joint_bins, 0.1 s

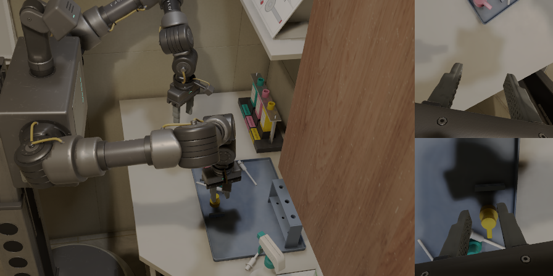R joints 105 9 -124 93 -57 12 68, 546 -106 85, 3 1 -100, -96 -26 -3, 34. L joints 121 18 -110 119 -67 21 149, 439 122 225, 0 0 -100, -67 -75 0, 54. Torso joints 755. Base. Camera 327 -1199 1327, 11 73 -67, 99 -9 6

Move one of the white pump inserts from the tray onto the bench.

129 140 129 133 126 121 143 66 128 129 128 129 128 128 128 126 128 128 128 128
